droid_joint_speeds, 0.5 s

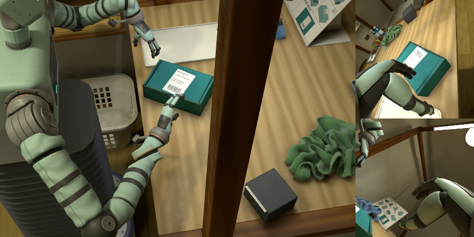R joints 32 56 -59 117 -91 -30 153, 446 -65 978, 61 67 -42, 24 35 91, 56, tips 13 5 105, 18 74 105, 4 74 105. L joints 17 41 -1 131 99 -122 39, 374 243 949, -9 9 -99, -73 67 13, 71, tips 13 2 104, 18 -81 105, 3 -81 106. Torso joints 274. Base. Camera 309 -953 2082, 9 60 -79, 99 -17 -1

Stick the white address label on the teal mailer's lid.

[0.00, 0.00, 0.00, 0.00, 0.01, 0.00, -0.01, 0.29, 0.000, 0.000, 0.000, 0.000, 0.000, 0.000, 0.000, 0.000, 0.000, -0.14, 0.09, 0.12, 0.15, 0.11, 0.00, 0.01, 0.12, 0.000, 0.000, 0.000, 0.000, 0.000, 0.000, 0.000, 0.000, 0.000, -0.001, 0.000, 0.000, 0.000]
